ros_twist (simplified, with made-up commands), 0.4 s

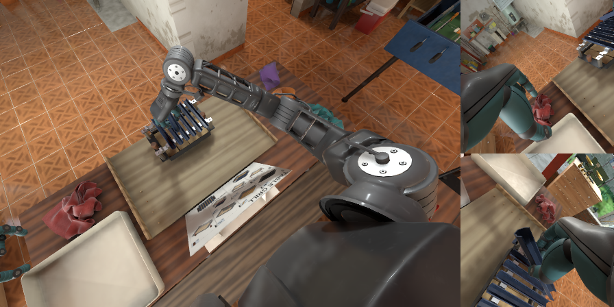R 573 -169 1139, 14 -14 -98, 21 97 -11, 15, tips 15 33 123, 23 62 125, 7 64 125, -10 43 56. L 500 286 1255, 0 0 -100, -93 37 0, 40, tips 15 -9 124, 15 -84 125, 7 -43 74, -10 -40 66. Base. Head -50 68. Camera 196 -44 1660, 24 -29 -93, -77 -64 0

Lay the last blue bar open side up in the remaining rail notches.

right_twist: {linear: {x: 0.157, y: 0.143, z: -0.047}, angular: {x: 0.02, y: 0.02, z: 0.00}}
right_gripper: {position: 0.000}
right_thumb: {thumb_x: 0.000, thumb_y: 0.000, thumb_z: 0.000}
right_index: {index_x: 0.000, index_y: 0.000, index_z: 0.000}
right_middle: {middle_x: 0.000, middle_y: 0.000, middle_z: 0.000}
right_ring: {ring_x: 0.000, ring_y: 0.000, ring_z: 0.000}
left_twist: {linear: {x: 0.000, y: 0.000, z: 0.000}, angular: {x: 0.00, y: 0.00, z: 0.00}}
left_gripper: {position: 0.040}
left_thumb: {thumb_x: 0.000, thumb_y: 0.000, thumb_z: 0.000}
left_index: {index_x: 0.000, index_y: 0.000, index_z: 0.000}
left_middle: {middle_x: 0.000, middle_y: 0.000, middle_z: 0.000}
left_ring: {ring_x: 0.000, ring_y: 0.000, ring_z: 0.000}
cmd_vel: {linear: {x: 0.000, y: 0.000}, angular: {z: 0.000}}
head: {pan: 0.00, tilt: 0.00}
